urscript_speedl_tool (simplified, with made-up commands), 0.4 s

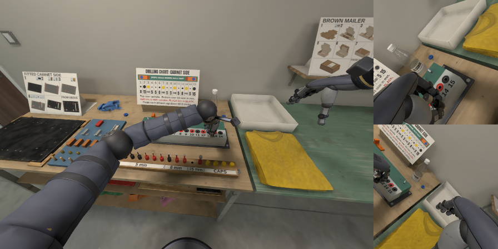R 397 244 348, 0 100 0, -18 0 98, 96, tips 15 -12 123, 21 106 124, 4 106 125, -13 107 122, -28 104 102. L 128 447 441, 0 100 -1, -46 -1 -89, 10, tips 14 -33 124, 22 -59 126, 4 -56 125, -12 -51 122, -27 -53 109. Base. Camera 581, 0 66 75, 100 0 0

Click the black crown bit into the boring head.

right: speedl(in_tool([0.000, 0.000, 0.000, 0.00, 0.00, 0.00]), a=5)
right: rq_move(0)
right: set_thumb([0.000, 0.000, 0.000])
right: set_index([0.000, 0.000, 0.000])
right: set_middle([0.000, 0.000, 0.000])
right: set_ring([0.000, 0.000, 0.000])
right: set_little([0.000, 0.000, 0.000])
left: speedl(in_tool([0.061, -0.179, 0.006, 0.00, 0.00, 0.00]), a=5)
left: rq_move(255)
left: set_thumb([0.000, 0.000, 0.000])
left: set_index([0.000, 0.000, 0.000])
left: set_middle([0.000, 0.000, 0.000])
left: set_ring([0.000, 0.000, 0.000])
left: set_little([0.000, 0.000, 0.000])
set_base([0.000, 0.000, 0.000])
